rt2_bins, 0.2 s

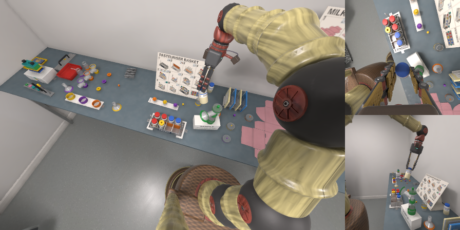R 498 195 399, -26 7 -96, 93 -25 -27, 35. Base. Camera 39 213 895, 45 14 -88, 30 -95 0

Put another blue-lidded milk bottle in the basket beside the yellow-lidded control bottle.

0 116 142 128 141 128 154 197 128 128 128
